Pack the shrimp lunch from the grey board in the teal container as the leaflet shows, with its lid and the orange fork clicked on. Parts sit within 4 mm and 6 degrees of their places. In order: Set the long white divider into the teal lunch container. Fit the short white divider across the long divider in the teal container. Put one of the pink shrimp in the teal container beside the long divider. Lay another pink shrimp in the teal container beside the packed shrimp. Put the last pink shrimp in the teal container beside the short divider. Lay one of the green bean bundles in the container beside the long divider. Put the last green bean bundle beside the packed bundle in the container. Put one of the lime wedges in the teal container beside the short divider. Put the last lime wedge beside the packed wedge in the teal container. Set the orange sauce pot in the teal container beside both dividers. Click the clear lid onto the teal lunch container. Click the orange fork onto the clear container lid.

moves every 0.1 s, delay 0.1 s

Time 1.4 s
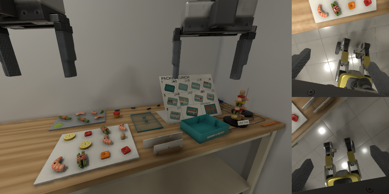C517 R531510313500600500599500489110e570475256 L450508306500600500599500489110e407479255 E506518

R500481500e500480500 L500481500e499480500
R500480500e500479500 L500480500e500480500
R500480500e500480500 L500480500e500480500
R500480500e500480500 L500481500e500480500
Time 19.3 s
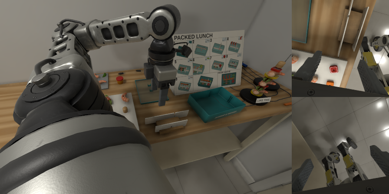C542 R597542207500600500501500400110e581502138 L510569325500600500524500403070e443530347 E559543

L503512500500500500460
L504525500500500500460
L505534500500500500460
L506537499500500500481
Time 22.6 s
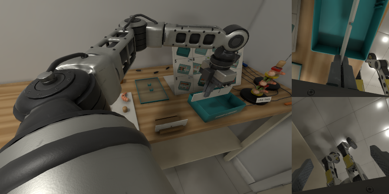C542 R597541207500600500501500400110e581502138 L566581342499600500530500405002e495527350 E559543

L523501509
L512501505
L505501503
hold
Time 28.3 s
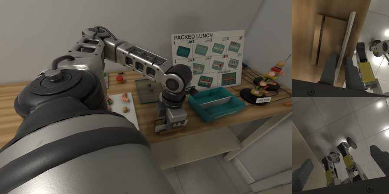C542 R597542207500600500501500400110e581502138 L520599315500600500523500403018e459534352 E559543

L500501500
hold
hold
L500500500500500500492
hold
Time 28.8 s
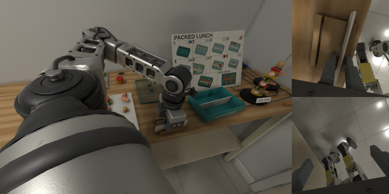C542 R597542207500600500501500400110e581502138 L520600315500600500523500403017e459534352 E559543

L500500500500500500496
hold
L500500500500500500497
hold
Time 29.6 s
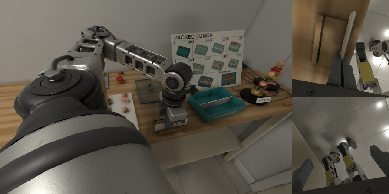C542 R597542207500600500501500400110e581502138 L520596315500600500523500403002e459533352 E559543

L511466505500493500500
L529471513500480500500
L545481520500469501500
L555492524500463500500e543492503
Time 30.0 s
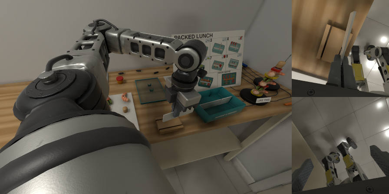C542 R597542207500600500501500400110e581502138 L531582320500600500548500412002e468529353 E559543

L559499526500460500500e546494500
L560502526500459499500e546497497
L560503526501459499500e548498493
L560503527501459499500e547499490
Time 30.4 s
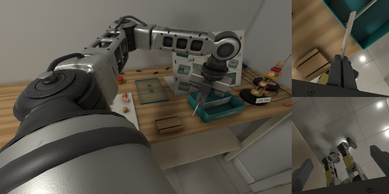C542 R597542207500600500501500400110e581502138 L553583329500600499585500448002e483528353 E559543

L560503527501459499500e549501486
L559503527501459499500e552501481
L552503524501464500500e547501478
L541502519501472499500
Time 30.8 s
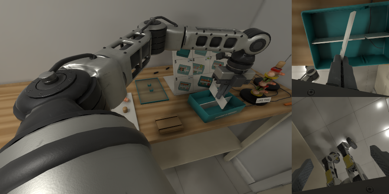C542 R597542207500600500501500400110e581502138 L581583341499600499599501511002e509528344 E559543

L528502513501480499500
L517502508501488499500
L509501505501494500500
hold
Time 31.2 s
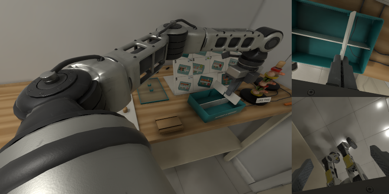C542 R597542207500600500501500400110e581502138 L589583345500600500595500531002e517528339 E559543

hold
hold
hold
L500506500
L500511499
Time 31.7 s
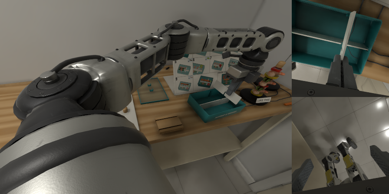C542 R597542207500600500501500400110e581502138 L590584345500600500595500532002e518529338 E559543

L500514499
L500514500
L500515500
L501516500
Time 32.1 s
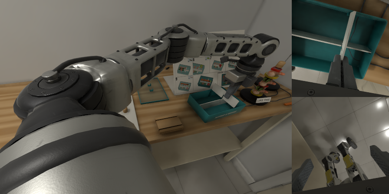C542 R597542207500600500501500400110e581502138 L590590345500600500595500532002e518532338 E559543

L500519500
L500521500
L500518500
L500513500
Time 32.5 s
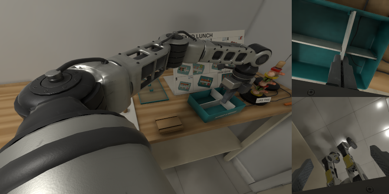C542 R597542207500600500501500400110e581502138 L590597345500600500595500532002e519535338 E559543

L500506500
hold
L500501500500501500500
hold
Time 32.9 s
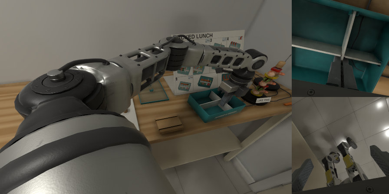C542 R597542207500600500501500400110e581502138 L590600345500600500595500532002e519537338 E559543

L500501499500500500500
hold
hold
L500501500500500500530
hold
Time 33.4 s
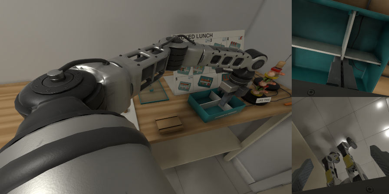C542 R597542207500600500501500400110e581502138 L590600345500600500595500531002e519537338 E559543

hold
L500500500
L500499500
L500495500
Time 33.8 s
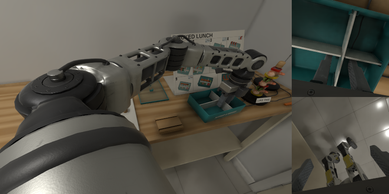C542 R597542207500600500501500400110e581502138 L590600345500600500595500531032e518537338 E559543

L500488500e500491501
L500479500e501487501
L497472501500501500500e496486504
L479472507500505500500e479485515
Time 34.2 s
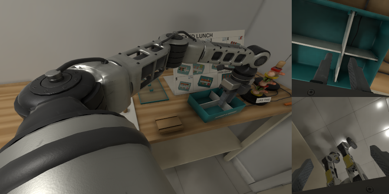C542 R597542207500600500501500400110e581502138 L590595345500600500595500531032e518534338 E559543

L459476514500510500500
L444486518500513500500
L437495520500514500500
L434500521499515501500
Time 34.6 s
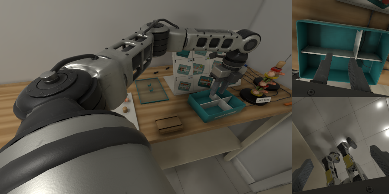C542 R597542207500600500501500400110e581502138 L575586350501600501598499519032e503529347 E559543

L434501521499516501500
L434501520500516501500
L434501520500515501500
L434501521500515501500
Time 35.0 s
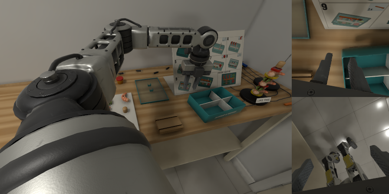C542 R597542207500600500501500400110e581502138 L547586359501600500600499497032e475530353 E559543

L435501521500515500500
L435501521499515500500
L435501520499515501500
L435501520500515501500
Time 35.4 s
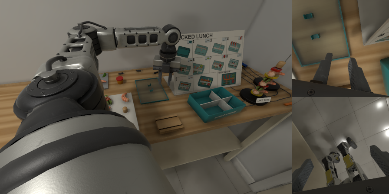C542 R597542207500600500501500400110e581502138 L515586369501600500596499472032e443532347 E559543

L436501521500516501500
Re500500500 L435501521500516500500e461506475
L435501521500515500500
L436501520500515500500
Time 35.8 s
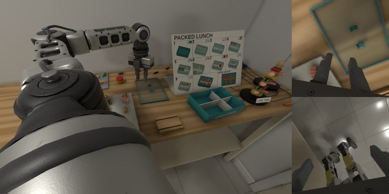C542 R597542207500600500501500400110e581502138 L487586378501600500587499451032e425534336 E559543

L436500521500516501500
L435500521500516501500
L435501521501515501500e485504483
L436503520501515501500e489505487
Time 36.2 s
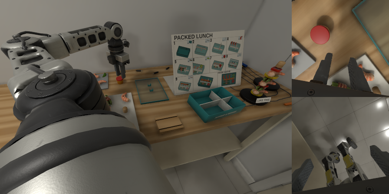C542 R597542207500600500501500400110e581502138 L463586386501600499576499434032e418534329 E559543

L439506519500515500500
L454514515500512500500
L472521509500507501500
L488519505501504501500
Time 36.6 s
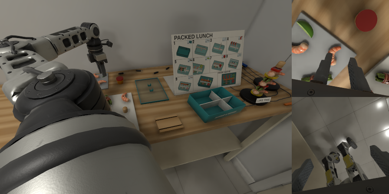C542 R597542207500600500501500400110e581502138 L438590393501600499561499421032e415536325 E559543

L497512502
L500506500
hold
hold
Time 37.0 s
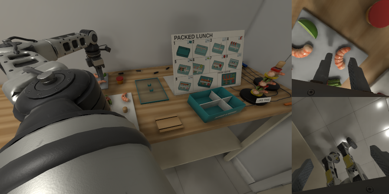C542 R597542207500600500501500400110e581502138 L434595394500600500558500419032e415536325 E559543

hold
L498510499
L497519498
L498519498
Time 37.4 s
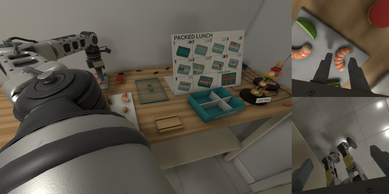C542 R597542207500600500501500400110e581502138 L434598394500600500558500419032e415536325 E559543

L499513499
L500506500
hold
hold
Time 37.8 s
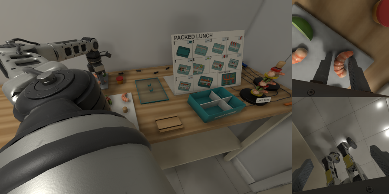C542 R597542207500600500501500400110e581502138 L434603394500600500558500419032e415537325 E559543

L500500500
L500500500500500500497
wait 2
L500500500500500500497
hold
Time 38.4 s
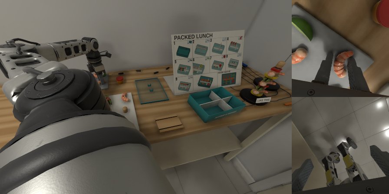C542 R597542207500600500501500400110e581502138 L434603394500600500558500419029e415537325 E559543

L500500500500500500497
hold
L500500500500500500497
hold
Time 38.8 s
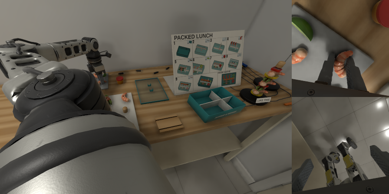C542 R597542207500600500501500400110e581502138 L434603394500600500558500419022e415537325 E559543

hold
L500498500
L500487500
L503475499500499500500
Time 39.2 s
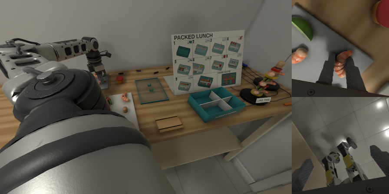C542 R597542206500600500501500400110e581502138 L434601394500600500558500419021e415536325 E559543

L518468494500495500500e499500499
L535468488500491500500
L551479483500486500500
L560492479499484500500
